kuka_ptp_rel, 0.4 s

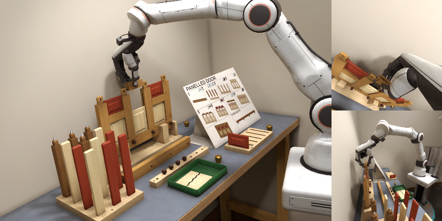R joints 0 27 64 -41 66 5, 792 -71 329, -4 -17 -99, 95 -33 2, 17, tips 21 46 176, 34 83 178, 9 85 178, -14 60 80, -31 59 73. Torso joints 471. Base. Camera 99 1050 610, 42 -85 -30, -91 -41 -11

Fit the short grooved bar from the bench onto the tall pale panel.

PTP_REL {A1 0.03, A2 -0.12, A3 1.49, A4 0.13, A5 -1.54, A6 1.12}
GRIP(1.9)
